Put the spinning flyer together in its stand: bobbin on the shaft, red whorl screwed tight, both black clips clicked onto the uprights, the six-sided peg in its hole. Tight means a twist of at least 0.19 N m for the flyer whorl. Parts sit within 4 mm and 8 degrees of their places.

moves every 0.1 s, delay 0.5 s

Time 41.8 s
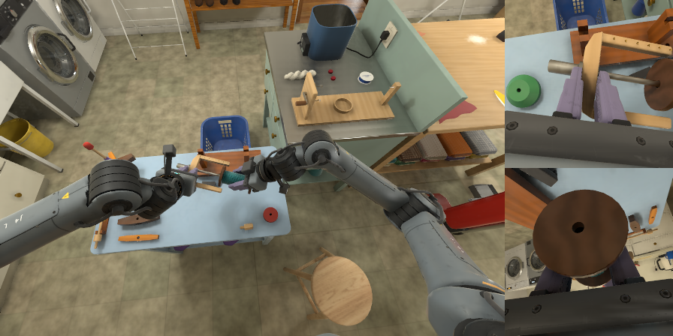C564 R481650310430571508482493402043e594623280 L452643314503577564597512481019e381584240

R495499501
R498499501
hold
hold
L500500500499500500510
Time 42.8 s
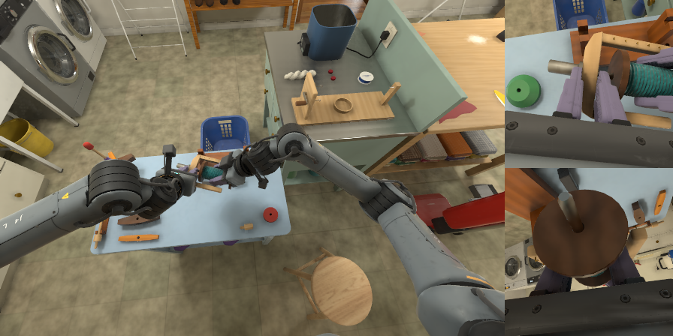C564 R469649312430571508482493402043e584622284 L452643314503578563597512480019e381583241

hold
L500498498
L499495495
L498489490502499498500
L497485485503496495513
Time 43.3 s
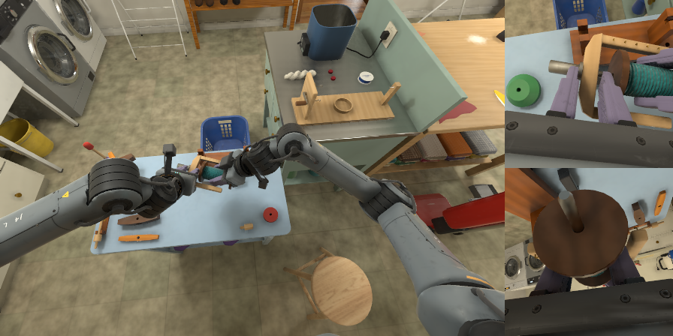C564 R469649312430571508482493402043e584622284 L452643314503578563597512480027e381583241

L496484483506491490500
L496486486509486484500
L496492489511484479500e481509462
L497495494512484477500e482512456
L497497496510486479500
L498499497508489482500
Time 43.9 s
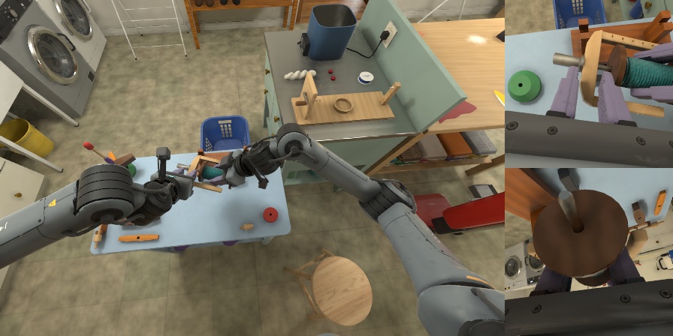C564 R469649312430571508482493402043e584622284 L451636308505574567599504488027e377582235

L498499498508491484500
L498500498507492485500
L498500498507493485500
L499500499507494483500
L498501498508493480500
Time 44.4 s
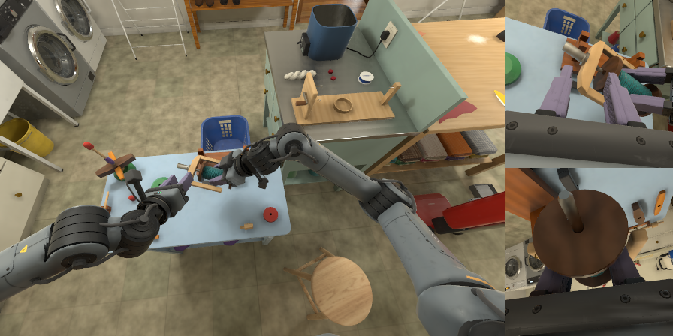C564 R469649312430571508482493402043e584622284 L449634304509558581595470511040e369588215

L498503498509492475500
L498506497511492469500
L498509495512492465500
L498513494511494465500e509523493
L499516494510496469500e509521497
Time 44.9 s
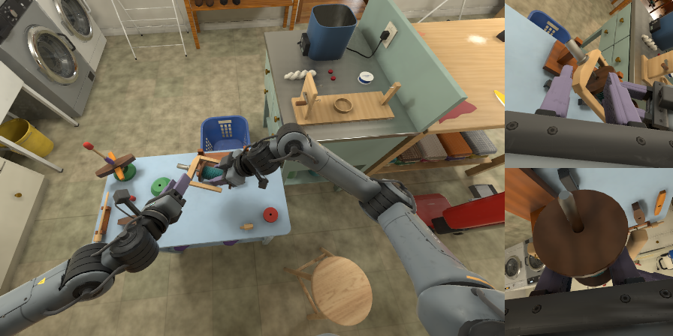C564 R469649312430571508482493402043e584622284 L448634303513544589579441518040e368595203

L499512496507497479500
L500509497504499488500
hold
L500502500500500499500
hold
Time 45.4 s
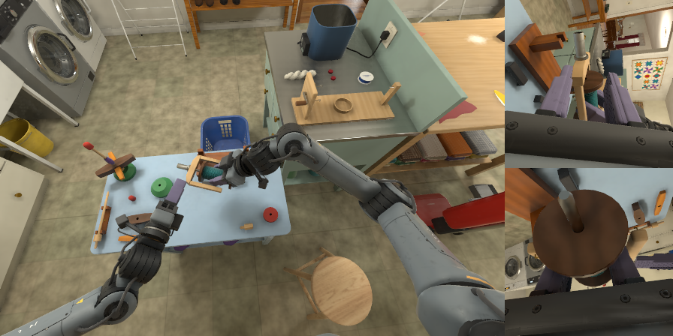C564 R469649312430571508482493402043e584622284 L447639300518516597529405510040e372607198

hold
L501500504
L503500509499500500500
L505501516497499500500
L505502519497499501500
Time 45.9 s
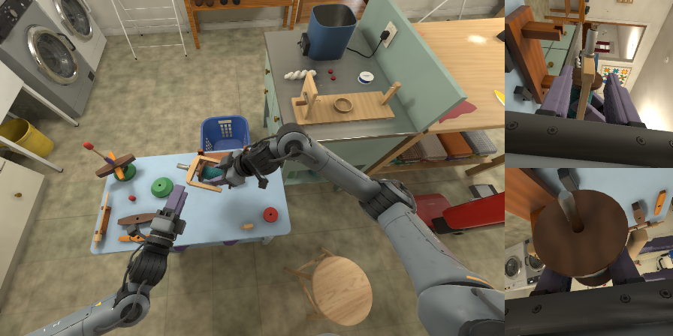C564 R469649312430571508482493402043e584622284 L447643299519508598513401506040e373609197

L504501517498500501500
L503501511498500500500
L501501505
hold
hold
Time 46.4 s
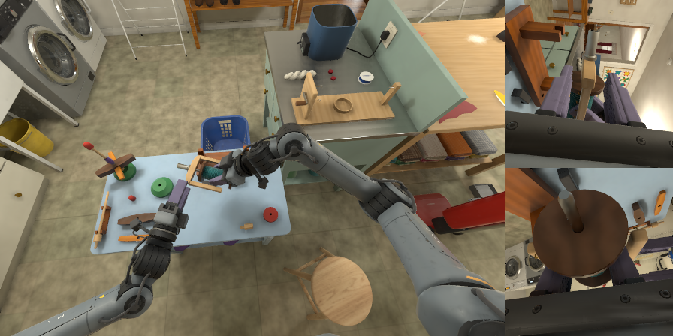C564 R469649313430571508482493402043e584622284 L449643306518511598514401509040e375611202

L500499500500500500460
hold
hold
hold
hold
hold
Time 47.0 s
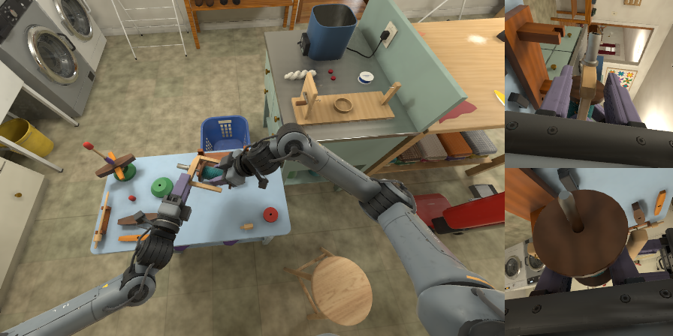C564 R469649312430571508482493402043e584622284 L449643308518513598513401510040e375611203

hold
hold
R498499500496499501500
R495499500493499501500
R492498501
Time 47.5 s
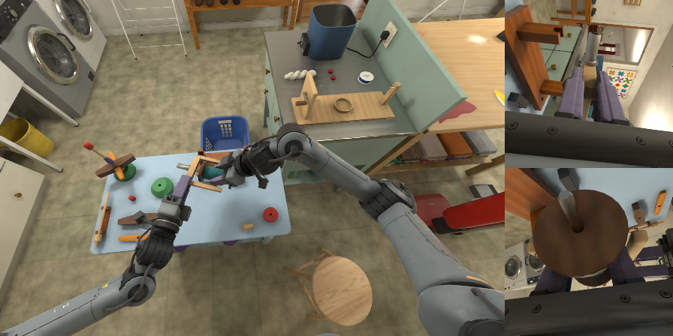C564 R469649312430571508482493402043e584622284 L449643308518513598514401510017e375611203

R491499502
R492499502
R494499502500500500510
R498499501500500500508
R500500500
hold
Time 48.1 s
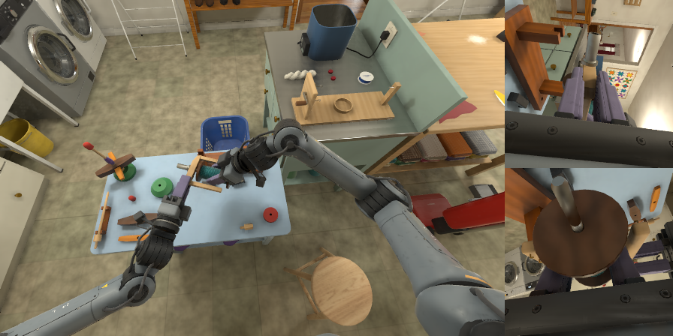C564 R466649313429571503483487402043e580622285 L449643308518513598513401510017e375611203

R500500500
R502498500
R506494500
R512487499501498500500
R516480497504495499500e514486507
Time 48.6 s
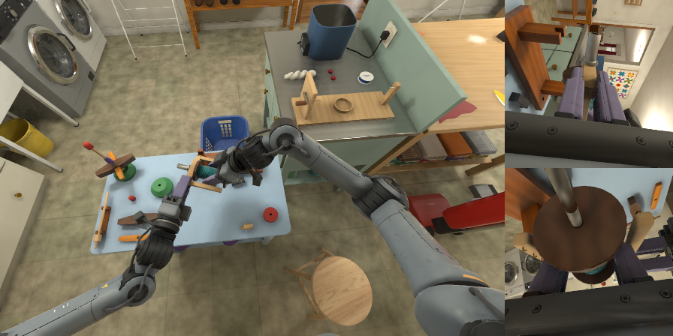C564 R465648313429571503483487402051e579621286 L449644308518513597514402511017e375611203

R517474493511488496500e518470516 L501500501498500500500
R516470489519480494500e519452524 L500500503495500499500
R515470486525471491500e516441526 L500498505490500499500
R514474485528465490525e509440522 L500499505485501499500
R513480485528462489500e505448516 L500498504483501499500
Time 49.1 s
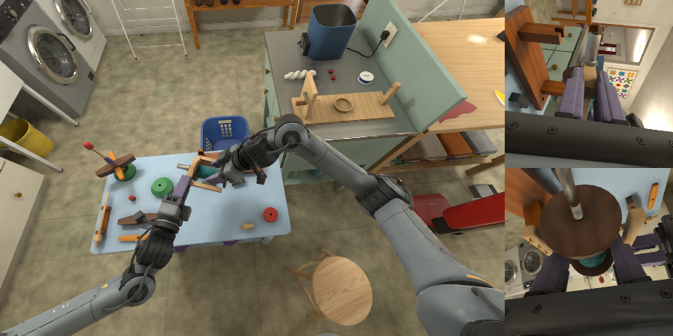C564 R470641312430571502488492401051e583618287 L450644308518514597514402511017e375611204

R515487485528461489500e503454511 L499498503482500500500
R516495486527460489500e502456508 L499498502484499500500
R518501487525459489500e503467504 L499497501486499500500
R518507488523457490500e502470502 L500498500487500499500
R518513489522456490500e500476502 L500497501487499499500
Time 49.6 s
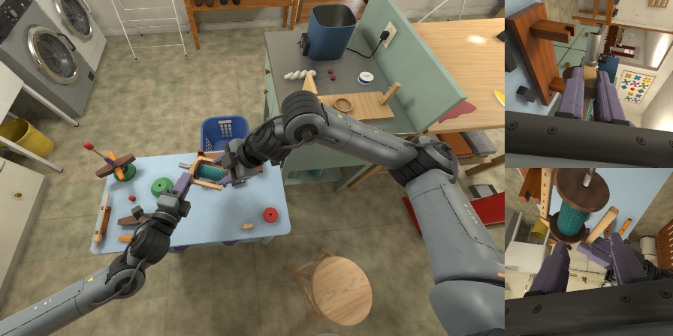C564 R475625307440580502541532415052e587586300 L447640312519534592513406532017e368599208

R520519490520456490500e500487501 L500498501487499500500
R520522490519455490500 L500496500487499501500
R521526491518455490500 L500495500487499501500
R521530492516454490500 L501495500488498501500
R521533492514453490500e496489502 L501497500491499500500
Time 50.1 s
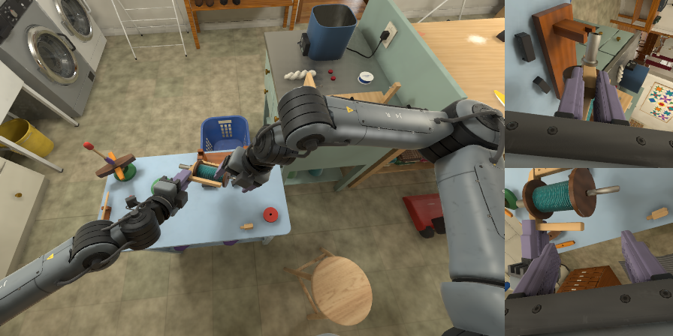C564 R484627300456590501589544490076e588568302 L447639313518558580513418556017e366590216

R522535493512453490500e494488502 L501498500494499500500
R522537494510453491500 L500499499
R522539494509452491500
R522539494507451491500
R522539495506452491500
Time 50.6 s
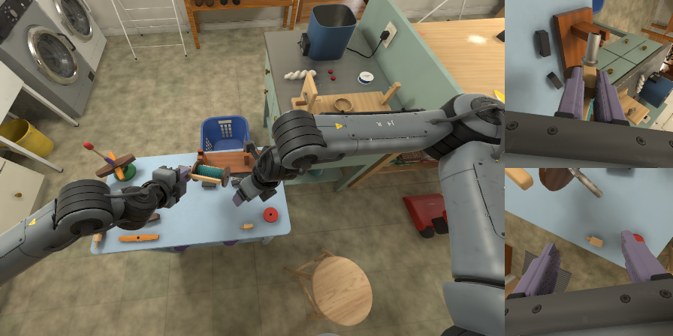C564 R496642295473596500565518574076e586565303 L446636313515574565513433573017e370584229

R520536496504456491500
R516531496502461492500e486505503
R511521498501473495500
R507511499501485497500
R503504500500493499500
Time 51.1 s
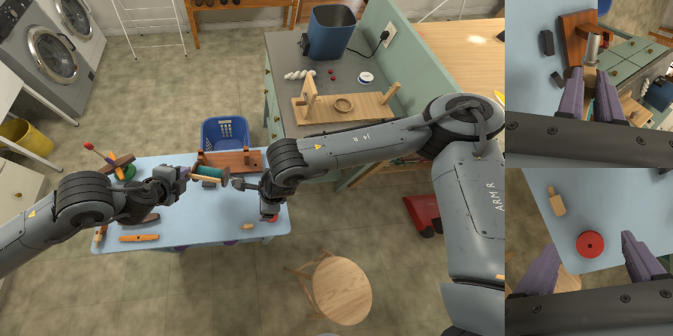C564 R508663292491600500482499598076e582569304 L446636313514576564513435575017e371584231

R500501500500498500500 L500499500500500499500
R500500500
hold
R500500500
R500502500
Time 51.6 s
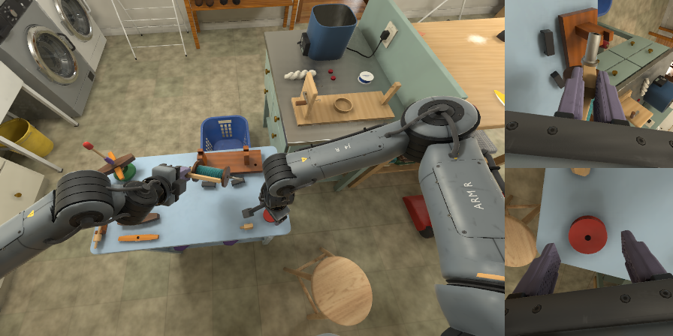C564 R517677289500600500441500580076e581574303 L449640310514576564513435575017e375587229

R500506500
R500512500
R501516500
R501518499
R501517500
R500513500
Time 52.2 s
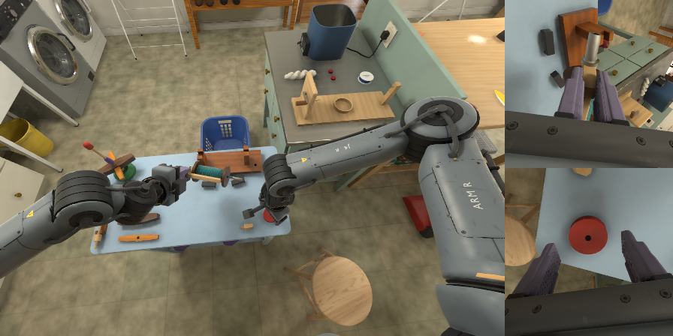C564 R517678289500600500441500581076e581575303 L449640310515576563512435575017e374588229

R501508500
hold
hold
R500500501500500500460
R500500501500500500460
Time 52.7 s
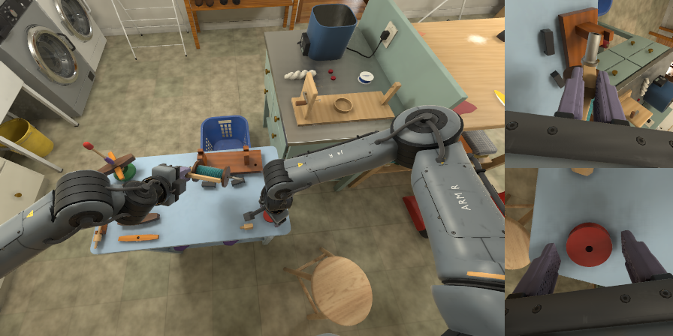C564 R517686289500600500441500581076e580581303 L449640310515576563512435575017e374587229

R500500500500500500460
hold
R499500500500500500460
R500500500500500500490
R500500500500500500490
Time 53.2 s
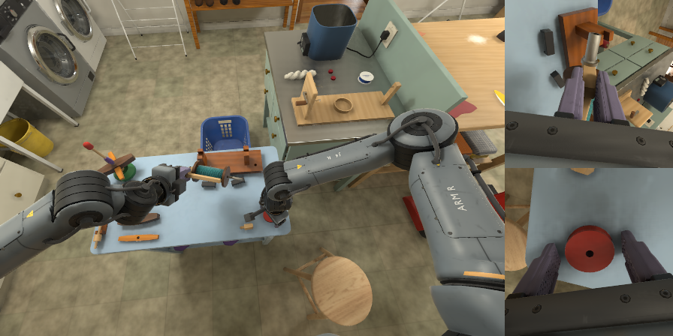C564 R518688289500600500441500581076e580581303 L449640310515576563512435575017e374588229

R500500500500500500490
hold
hold
hold
hold
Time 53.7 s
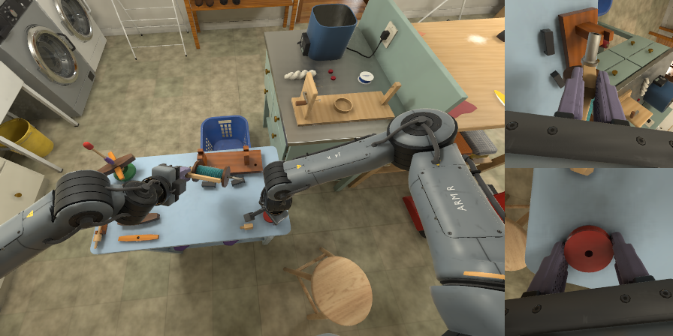C564 R517688289500600500441500581054e580581303 L449640310515576563512435575017e374588229

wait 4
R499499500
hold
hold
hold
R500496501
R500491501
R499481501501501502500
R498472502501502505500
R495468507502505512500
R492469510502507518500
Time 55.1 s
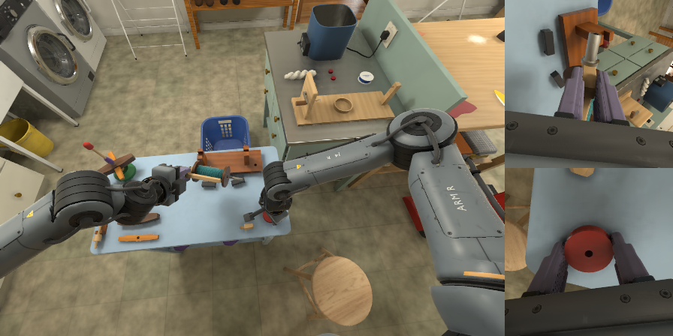C564 R517687289500600500441500581054e580581303 L449640310515576563512435575017e374588229

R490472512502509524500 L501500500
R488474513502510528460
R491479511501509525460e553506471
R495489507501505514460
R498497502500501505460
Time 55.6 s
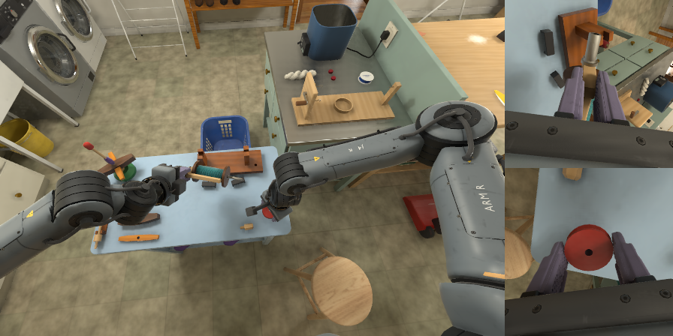C564 R515673292483599503447488584052e593574300 L449640310515576563512435575017e374588229

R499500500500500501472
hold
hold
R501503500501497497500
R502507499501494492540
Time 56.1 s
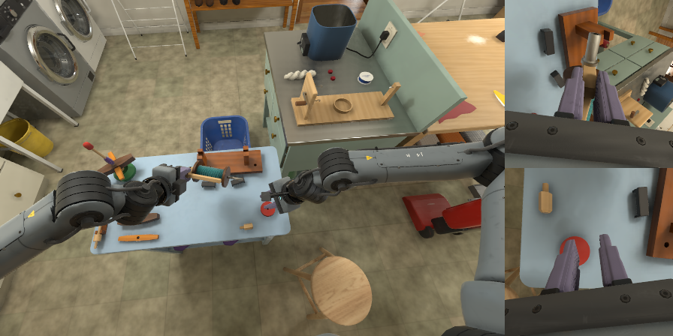C564 R508660298452587508465472590006e611573291 L446636312515576563513435575017e371584231

R503514498502487484540
R505520498502481477540
R506523498501478474540
R507522498500479475540
R505515498500484482540
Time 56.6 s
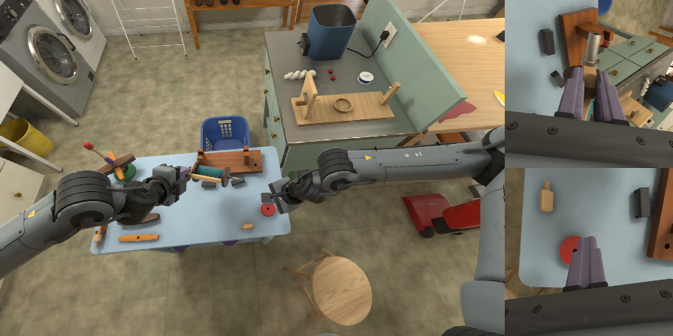C564 R509662298457590508460473588000e608572293 L446636312515576563513435575017e371584231

R503508499500491489540
R503503500499496495540
R501501500500499499527
R501500500500500500500
hold
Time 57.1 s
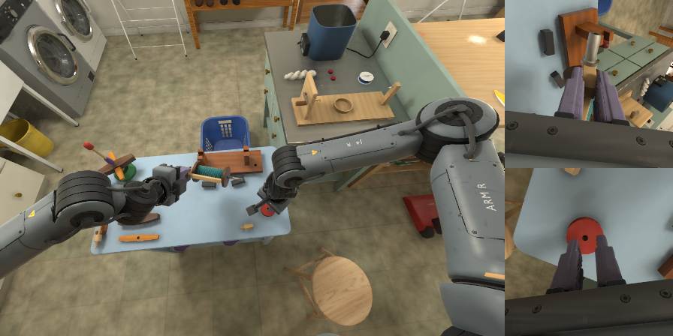C564 R511673296495600501425496566035e579570304 L446636312515576563513435575017e371584231

hold
R500503500
R500506500
R499511500
R499516501
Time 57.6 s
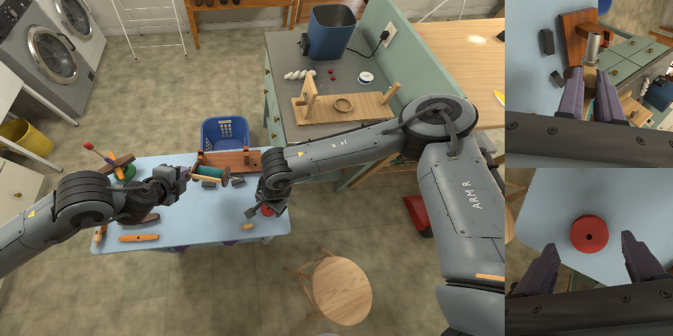C564 R512674296500600500422500563076e576569305 L446636312515576563513435575017e371584231

R500518501500500499500
R500517500
R500513500
R500508500
hold
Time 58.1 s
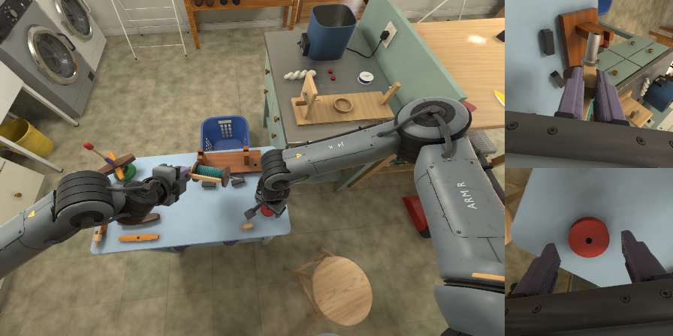C564 R512678296500600500422500563076e575572305 L446636312515576563513435575017e371584231

hold
R500500500500499500460
R500500500500500500460
R500500500500500500460
hold
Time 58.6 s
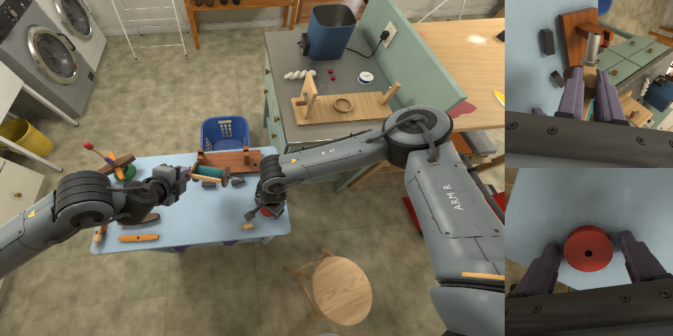C564 R512684296501600500422501563076e573576305 L446636313515576563513435575017e371584231

hold
R500500500500500500460
R500500500500500500490
R500500500500500500490
R500500500500500500490
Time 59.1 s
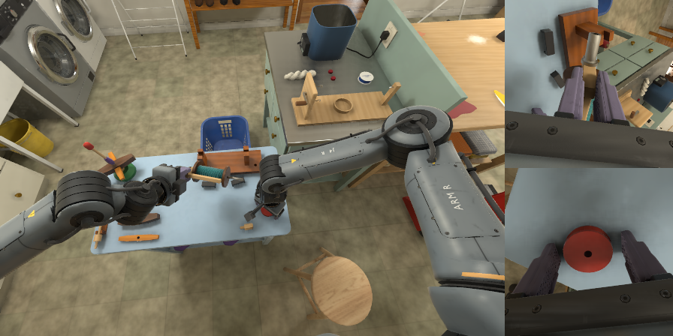C564 R512684296501600500422501563065e573576305 L446636312515576563513435575017e371584231

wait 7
R500496500
R500490500
R499479502500501503500e509486500
R497471503501503506500e518481499
R495467505501507512500
R492468507501510519500
R492472508501512524500
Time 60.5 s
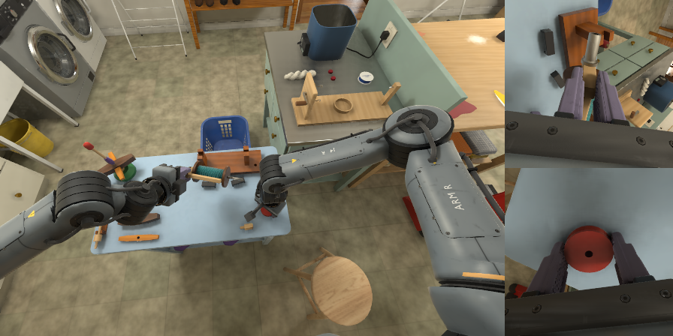C564 R512682296501600500422501563055e574575305 L446636312515576563513435575017e371584231

R491475508500514528500
R490478507499514530500
R491479507498513530500
R491479507496512530500
R492480507495511531500
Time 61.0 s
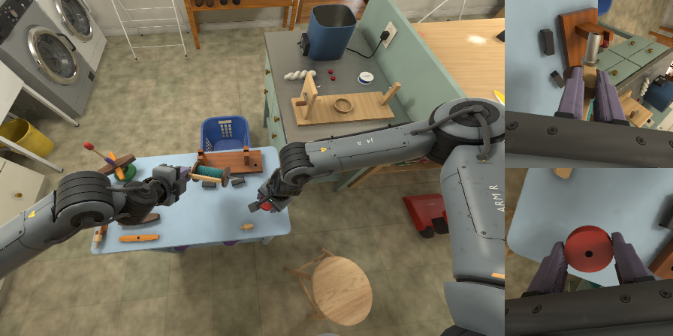C564 R509666299474596504435479573055e595569300 L447636313515576563513435575017e371584231

R493481507494510531500
R493482507493509531500e520515476
R492483507492508531500e508516486
R492484506491506531500
R491485505491504530500
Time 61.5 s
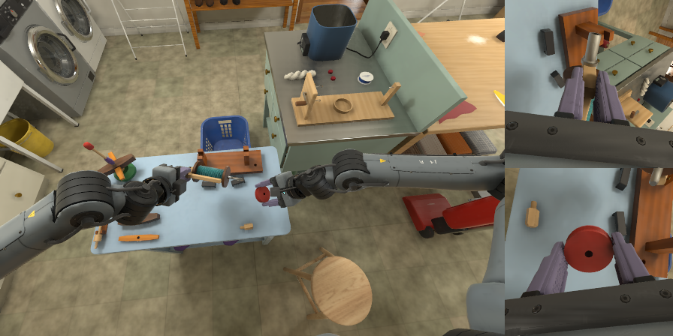C564 R503653303425565511477458588055e622578282 L446636312515576563513435575017e371584231

R488486506492503527500
R484490505494502520500
R483494505496501513500
R488498504
R493499502
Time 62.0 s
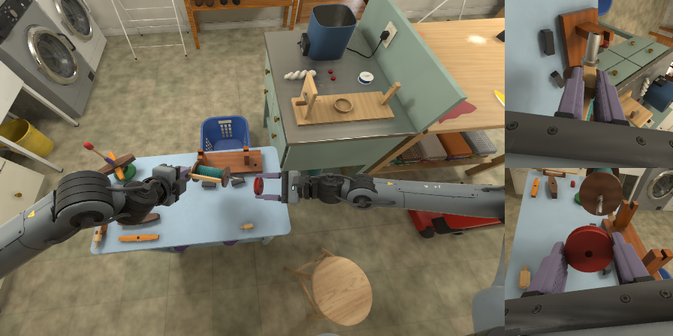C564 R500644307404522515507468594055e627587274 L446636312515576563513435575017e371584231

R497500501500500500500
hold
hold
hold
hold
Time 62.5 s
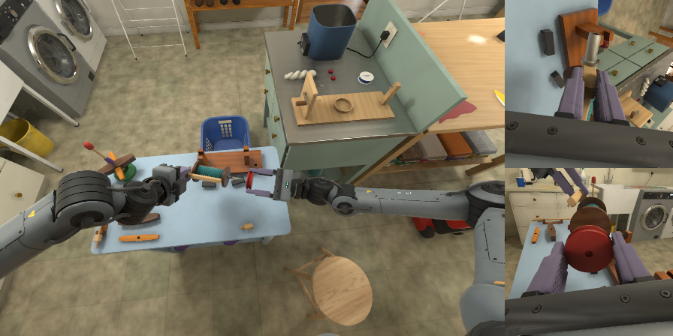C564 R493641309401502516515476596055e621596276 L447636313515576563513435575017e371584231

R498502499500502499504
R496502499499504498500
R495501500
R496500502
R495500502
R494500501
R494500501
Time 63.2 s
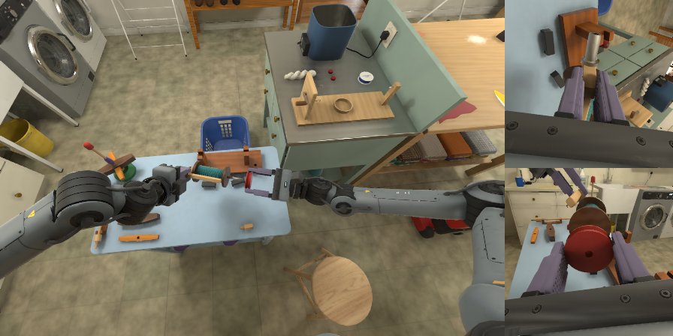C564 R492642309402503518517476596055e621596276 L446636312515576563513435575017e371584231

R495501501
R496501501
R497500501
hold
hold
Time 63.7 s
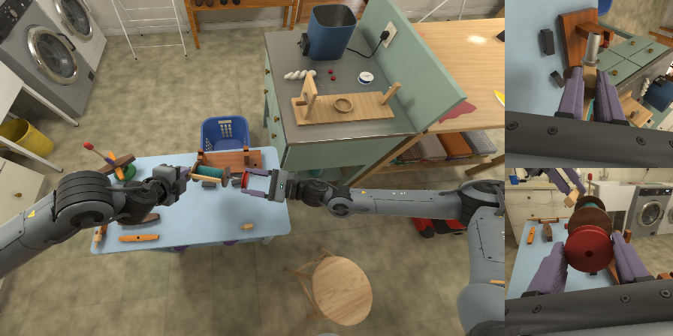C564 R489642309402504519518477596055e619598278 L446636312515576563513435575017e371584231

R499500500
hold
R499500500501500500500
R497500501504500499500
R494500502508500498500
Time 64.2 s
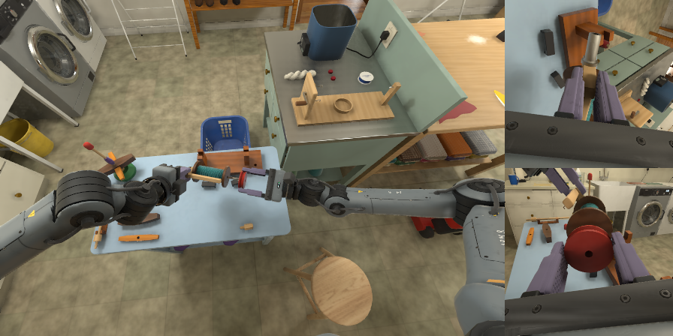C564 R488642310402504519518477596055e618598278 L446636312515576563513435575017e371584231

R491500502513500497500
R489500502518499496500
R487500502521499496500
R488500503521500495500e488499510
R490500502520500496500
